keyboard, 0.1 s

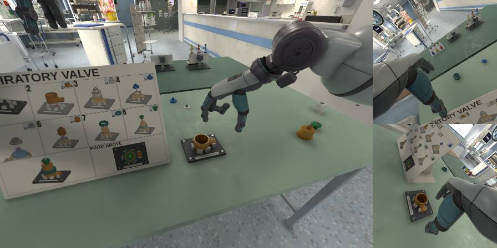R 111 281 372, 0 100 0, -88 0 47, 59, tips 22 3 153, 21 111 154, 8 55 93. L -339 25 430, -1 100 0, 27 0 -96, 119, tips 21 14 152, 30 -130 154, 6 -130 154. Base. Camera 380, 0 62 79, 100 0 0

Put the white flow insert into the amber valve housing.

R> d25 f1 w10 e3 x12 thumb 0 3 -1 index 0 -4 -6
